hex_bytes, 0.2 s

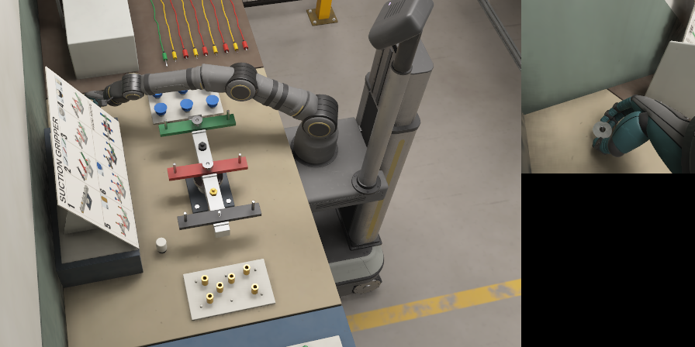R -454 1655 1336, -43 83 -37, -65 0 76, 23, tips 12 21 104, 20 57 105, 5 57 105. Base. Camera 2491, 4 82 57, 100 -5 0

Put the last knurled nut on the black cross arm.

86D7FE766800800800E5280780E7F88037F17F88047E37F6800800800
